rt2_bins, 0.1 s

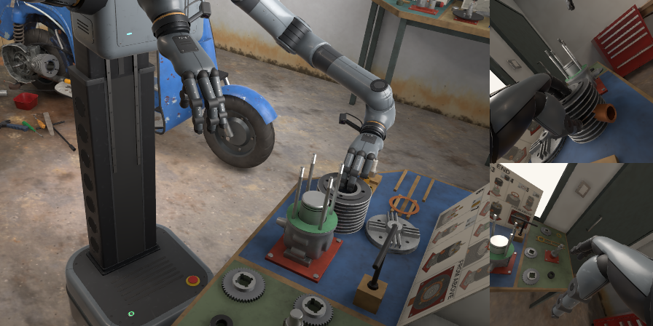R 477 -134 343, 13 -1 -99, 98 -13 13, 96, tips 17 -13 122, 29 106 123, 6 107 125, -18 107 121. L 555 263 75, 21 -46 -86, -39 77 -50, 37, tips 17 -21 123, 26 -75 124, 6 -75 125, -13 -41 58. Base. Camera 1098 -605 755, -60 58 -55, 65 76 9

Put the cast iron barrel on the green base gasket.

0 128 128 128 128 128 128 0 128 128 128 128 128 128 128 128 128 128 128 128 128 128 130 128 128 128 197 128 128 128 128 128 128 128 128 128 128 128 128 128 128 128
